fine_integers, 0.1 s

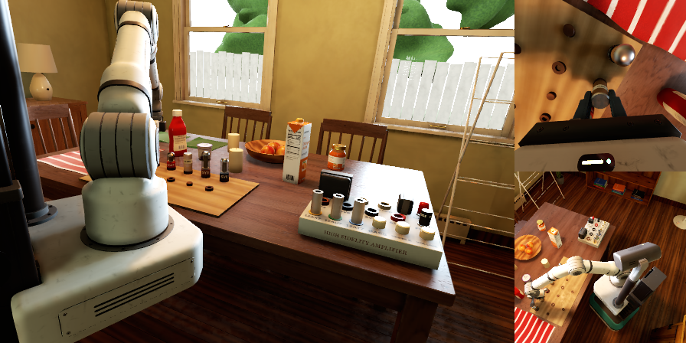R 368 571 73, 0 0 -100, 59 81 0, 31. Base. Camera -117 -536 400, 65 69 -32, 74 -67 6
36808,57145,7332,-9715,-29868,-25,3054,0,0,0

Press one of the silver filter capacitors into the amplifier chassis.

36817,57152,8805,-9712,-29869,-42,4,15,6,0
